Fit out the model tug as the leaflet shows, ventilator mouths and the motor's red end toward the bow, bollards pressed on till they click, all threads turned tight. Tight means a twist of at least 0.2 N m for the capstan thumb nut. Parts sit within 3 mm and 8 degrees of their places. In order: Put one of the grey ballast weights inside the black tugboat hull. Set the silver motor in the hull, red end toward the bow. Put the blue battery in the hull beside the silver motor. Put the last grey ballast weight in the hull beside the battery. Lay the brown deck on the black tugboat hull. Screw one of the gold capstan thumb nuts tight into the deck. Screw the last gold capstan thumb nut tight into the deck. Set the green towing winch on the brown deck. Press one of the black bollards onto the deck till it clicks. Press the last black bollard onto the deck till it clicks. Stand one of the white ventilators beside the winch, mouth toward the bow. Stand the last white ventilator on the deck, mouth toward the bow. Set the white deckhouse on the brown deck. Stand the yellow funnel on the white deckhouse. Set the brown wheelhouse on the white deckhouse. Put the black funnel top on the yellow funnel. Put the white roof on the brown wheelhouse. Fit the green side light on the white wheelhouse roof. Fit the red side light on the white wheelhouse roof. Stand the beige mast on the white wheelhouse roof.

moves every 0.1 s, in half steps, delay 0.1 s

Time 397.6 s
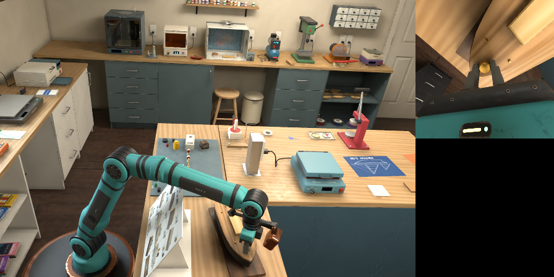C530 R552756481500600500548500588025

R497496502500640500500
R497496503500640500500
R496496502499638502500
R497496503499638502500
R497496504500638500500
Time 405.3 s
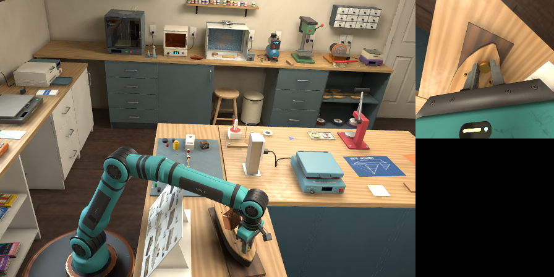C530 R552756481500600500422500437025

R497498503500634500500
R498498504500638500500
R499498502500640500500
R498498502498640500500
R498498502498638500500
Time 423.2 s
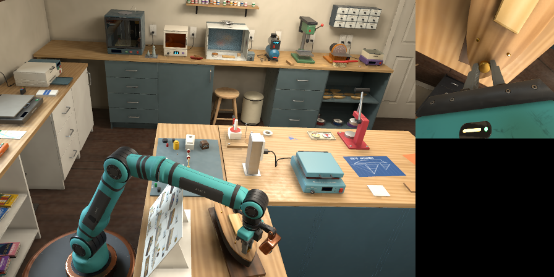C530 R552757481500600500578500562025

R499496502498634499500
R497496501500636500500
R498496502500634500490
R498496502500610500500
R499496502500580500500
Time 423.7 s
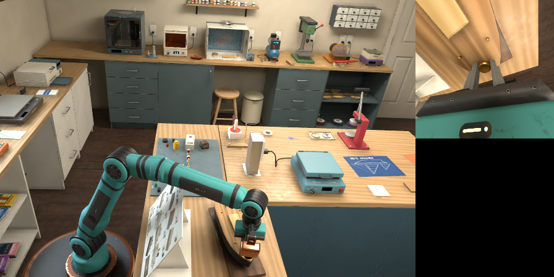C530 R552757481500600500597500477025

R499496503500556500500
R499496503500546500500
R499496503500542500500
R498496501500542500500
R498496501500542500500
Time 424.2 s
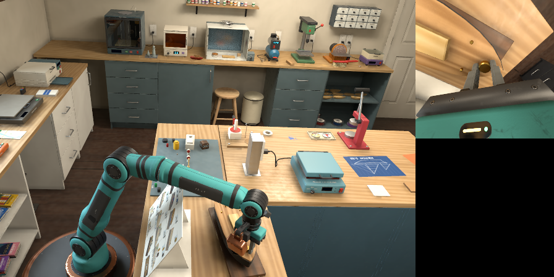C530 R552757481500600500576500435025

R499496501500542500500
R499496501500542500500
R499496502500542500500
R499496502500542500500
R499496502500540500500
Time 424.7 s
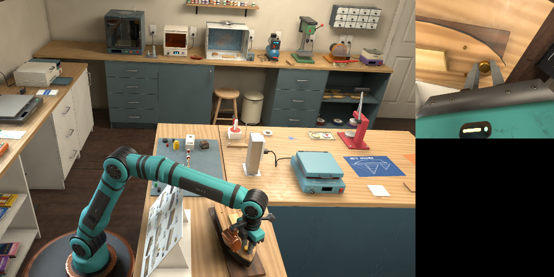C530 R552757481500600500550500413025

R499496502500532500500
hold
hold
hold
hold
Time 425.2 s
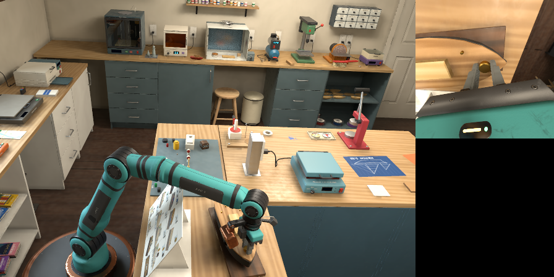C530 R552757481500600500535500406025

R497496501500502500510
hold
hold
hold
hold
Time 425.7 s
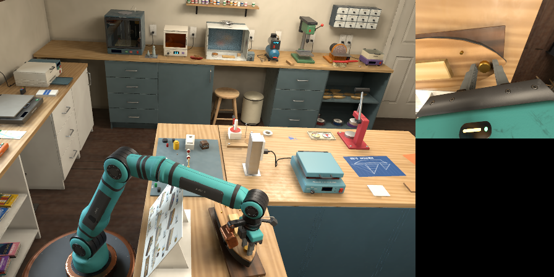C530 R552757481500600500534500406035

hold
R497480503
R498464506
R495456519
R495458538498498499500
R485466576500494500500
R479470609500486500503
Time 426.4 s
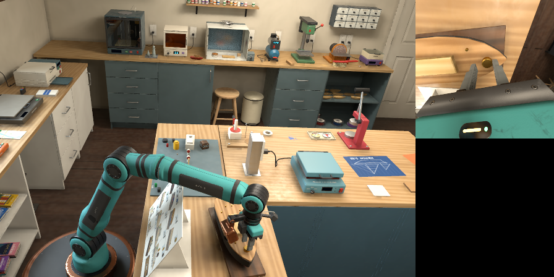C530 R552751483500600500534500406035

R469478638500476500500
R461482652500468500505
R453488659500460500500
R446492659500454500505
R441494658501450498500
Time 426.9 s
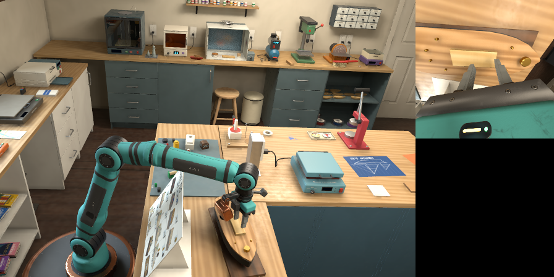C530 R545747514500600499553500415048

R437498656503446499506
R433500654503444500500
R429502652501440501505
R423504650500438500500
R418504647500438500505
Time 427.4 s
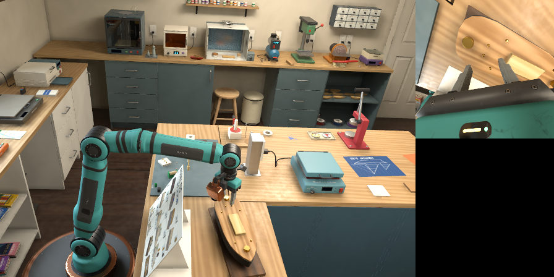C530 R533747544500600500580500440059

R415506644502438499500
R411508642503438501504
R407512638503438501500
R405514635501440502500
R404514628500444500500
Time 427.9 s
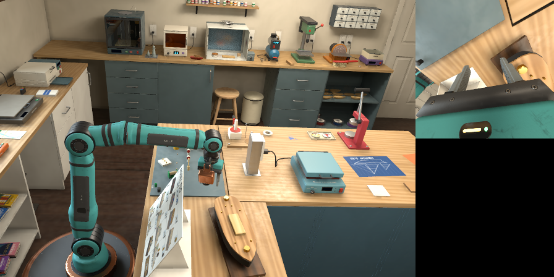C530 R515749575500600499598500482068

R405514619502448500500
R403518613502452500500
R400522610502456500500
R394526610502458500500
R388530608502462500500
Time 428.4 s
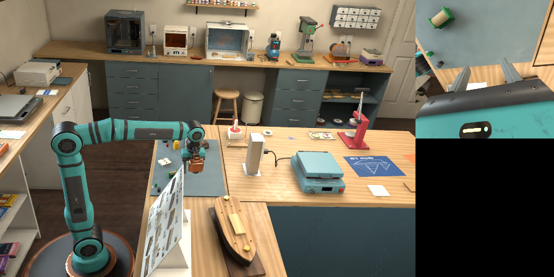C530 R495753600500600499598500520068

R392538599502470501500
R403544583501480503500
R428546558
R456542533502496501500
R479528513
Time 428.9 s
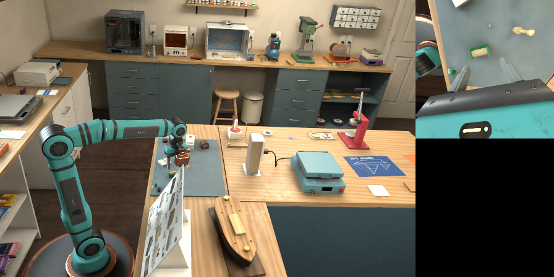C530 R474762620500600499592500540068

hold
R497502501
hold
hold
hold
hold
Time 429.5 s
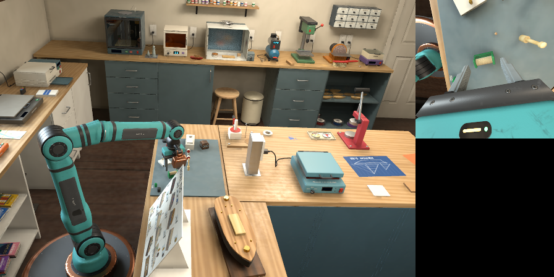C530 R471766622500600500592500540068

R500498496
hold
hold
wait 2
R496514498
R496528498
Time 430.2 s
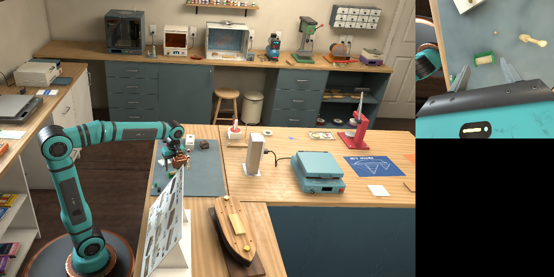C530 R471766622500600500592500540068

R496546498
R496550498
R496546498
R498534499
R498520499
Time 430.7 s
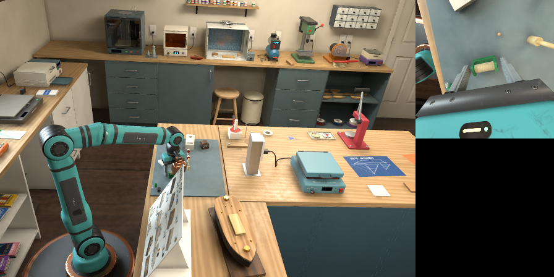C530 R471776622500600500592500540068

hold
hold
R498498499500500500479
hold
hold
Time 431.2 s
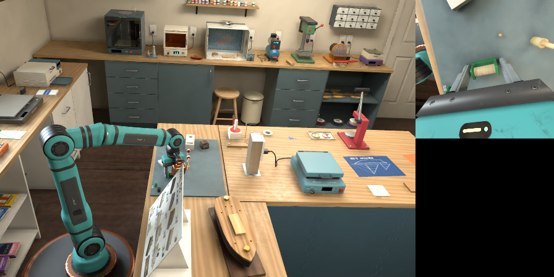C530 R471777622500600500592500540051

hold
hold
R498498499500500500495
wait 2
R498484499
R502470496
R512454483
R525448467
R548440440500502500500
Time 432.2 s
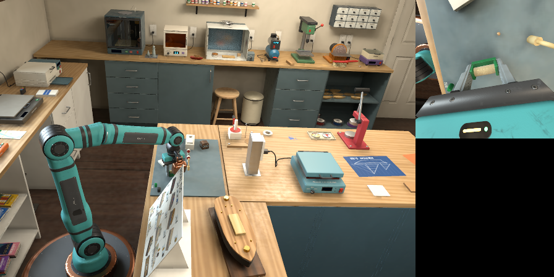C530 R472772620500600500592500540052

R569436419500504500500
R583436401500506500500
R590440391498508499500
R595446388498510499500
R595450387498510499500
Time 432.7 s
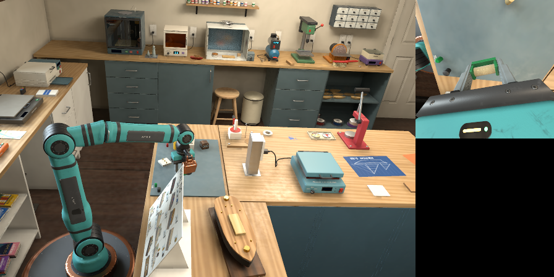C530 R488760602499600501593500537052

R596454385498512499500
R596458384498512499500
R599460382499512497500
R600464381499510497500
R600468380498510499500
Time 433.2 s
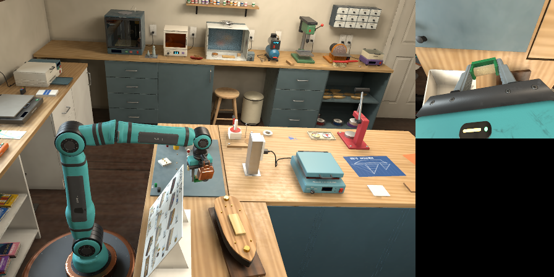C530 R509751578500600501596500529052

R602472380498510499500
R602480381498510499500
R599488383498508499500
R588504394498506500500
R574518413500504500500
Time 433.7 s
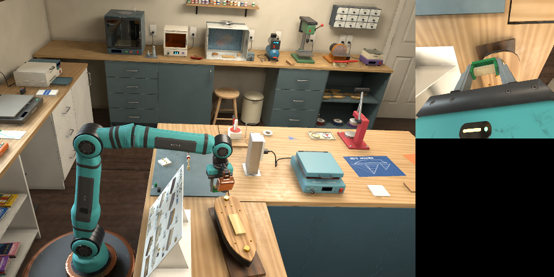C530 R530746553499600500597500523052

R550530442
R528534467
R509524488498502498500
hold
hold
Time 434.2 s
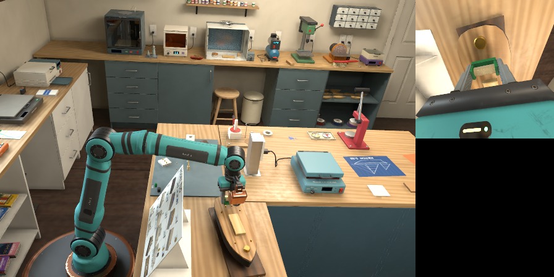C530 R539752543499600500598501521052

hold
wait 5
R500500502
R498504502
R498510502
R498512502
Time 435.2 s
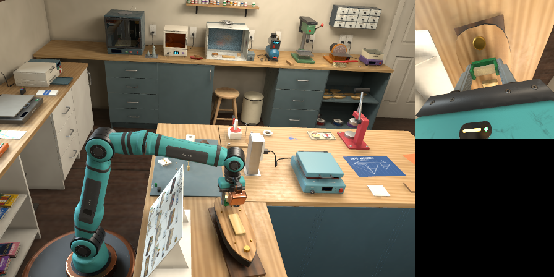C530 R539753543500600500598500520052

R498512502
R498512502
R498512500
R498512500
R498510500
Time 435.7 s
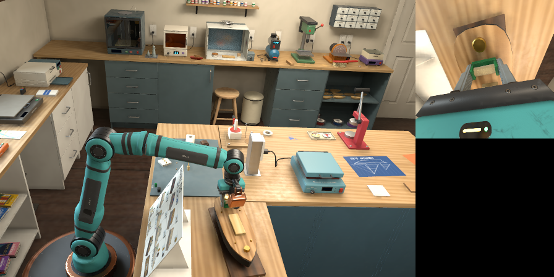C530 R539756543500600500598500520052

hold
R498502502
hold
hold
R498500502500500500510
R500498502
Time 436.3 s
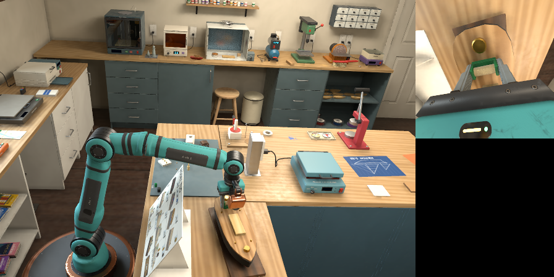C530 R539757543500600500598500520052

hold
hold
R498496500
hold
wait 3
R498478502
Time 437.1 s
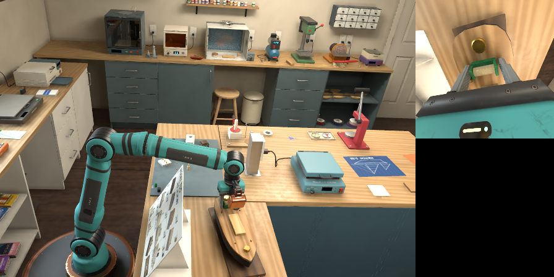C530 R539757543500600500598500520062

R498460502
R495442503
R494440507500498500500
R484450529500496500500
R468462557500492500496
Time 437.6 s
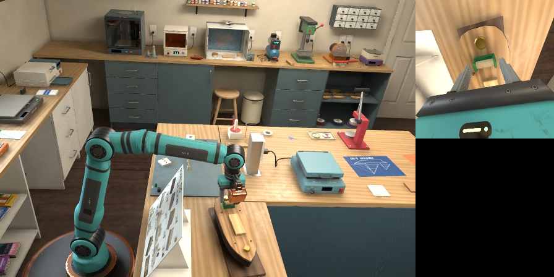C530 R539747545500600500598500521062

R442478588500482500500
R420490609500468500494
R402504617500456500500
R388512616500446500493
R379520607500440500500
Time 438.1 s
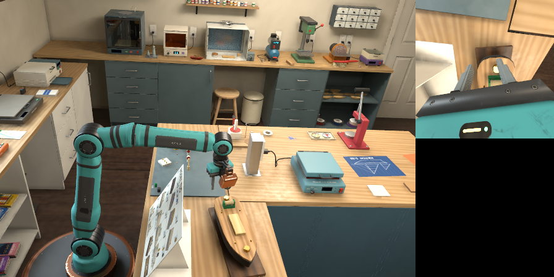C530 R522746566500600499590500544045

R370524597502434501494
R362528585502432501500
R355532574502432501497
R351536561501432501500
R348540549503434500500
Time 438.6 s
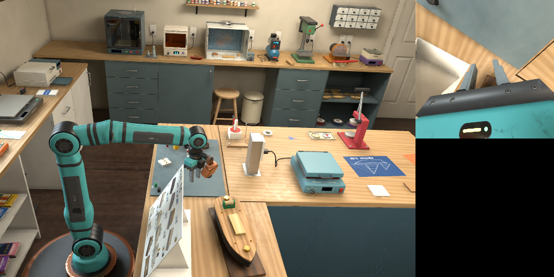C530 R497752583500600499563501578036

R345544535503438500500
R346548525502446499500
R357550511500458500500
R375552504500468500500
R411548498
